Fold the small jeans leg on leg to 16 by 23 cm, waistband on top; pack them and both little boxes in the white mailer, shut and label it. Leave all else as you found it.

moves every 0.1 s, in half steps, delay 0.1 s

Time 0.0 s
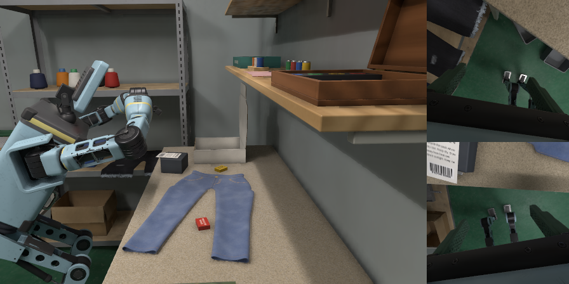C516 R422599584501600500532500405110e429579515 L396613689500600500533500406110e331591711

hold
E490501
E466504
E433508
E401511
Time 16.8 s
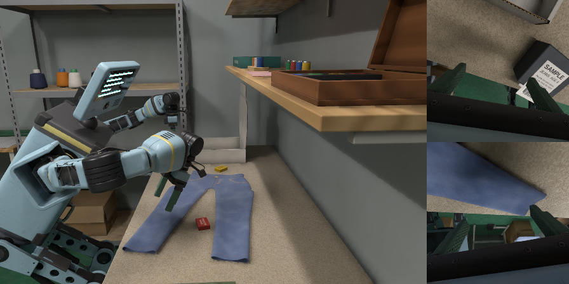C516 R461621478458588478546500411110e435575432 L447613651500600500519500402110e386591682

B497504503
B497504502
B500500500
E513514
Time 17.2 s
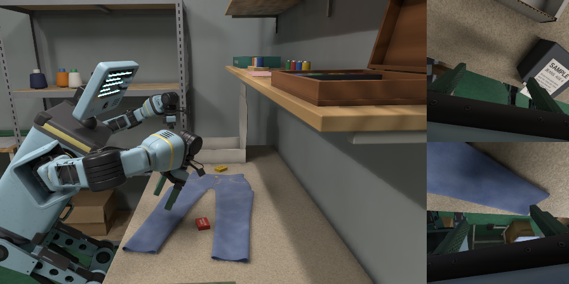C516 R460621481458588478547500412110e434575434 L445613653500600500519500402110e383591684

E536539
E559563
E566570
E551554
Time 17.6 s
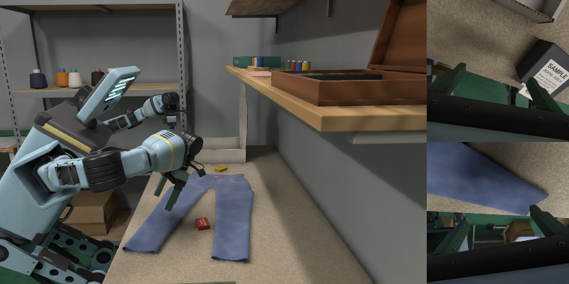C516 R461621480458588478547500412110e435575433 L445613652500600500519500402110e384591683

hold
hold
hold
hold
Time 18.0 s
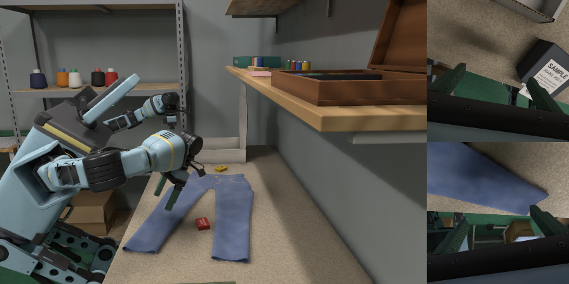C516 R461621480458588478547500412110e435575433 L445613652500600500519500402110e384591684

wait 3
B500497497
B500492492
B499486485
B499480479
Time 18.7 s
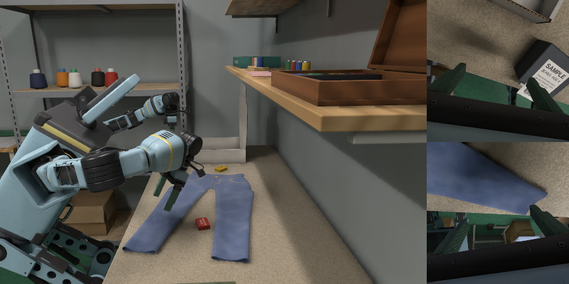C516 R460621477457588478546500411110e434575431 L447613650500600500518500402110e386591682

B498474474
B498470469
B497468466
B497467465
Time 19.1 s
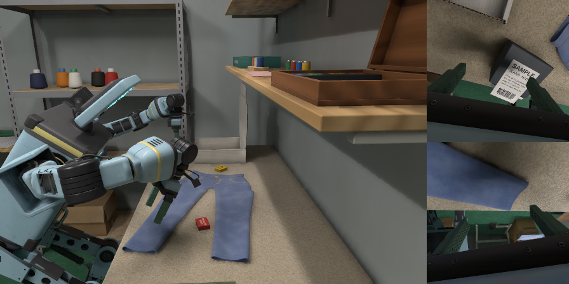C516 R456621457456588481539500408110e426575413 L456613630500600500510500401110e398591667

B497467466
B498469468
B498472470
B498476474
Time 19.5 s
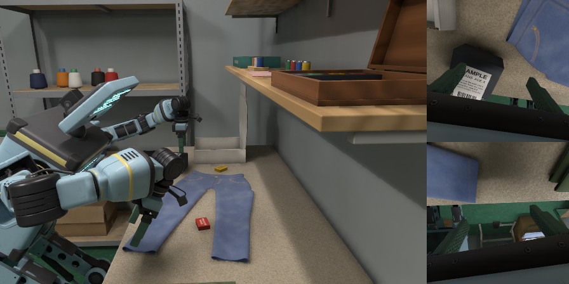C516 R447621430454588486529500404110e413575390 L466613603500600500500500400110e412591645

B499481480
B499487487
B500494494
hold
